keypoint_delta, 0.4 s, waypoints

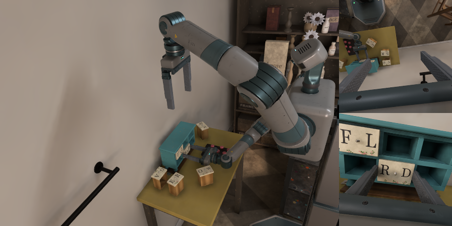R -3 1114 1275, -88 0 48, 48 0 88, 87. L -12 456 828, 0 100 0, -48 0 -87, 128. Base. Camera 1199, -6 53 84, 99 11 0

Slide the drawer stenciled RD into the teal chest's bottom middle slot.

R501500500492500488507500514 L499522498500505532499492495 B500500500
